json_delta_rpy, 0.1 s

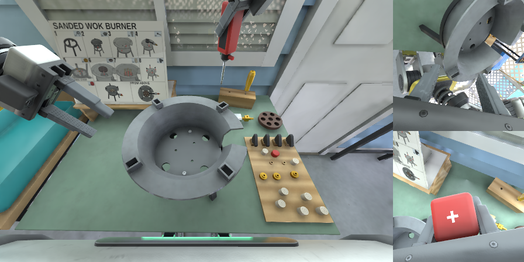R 549 -82 389, 47 34 -82, 60 -80 1, 42. L 289 198 303, -16 -65 -74, 22 -76 61, 58. Base. Head 0 52. Camera 115 0 496, 61 0 -79, 0 -100 0

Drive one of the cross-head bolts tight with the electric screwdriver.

{"right": {"position": {"x": -24.6, "y": 15.5, "z": 9.0}, "rotation": {"roll": 0.0, "pitch": -0.2, "yaw": 6.6}, "grip": 0.29}}
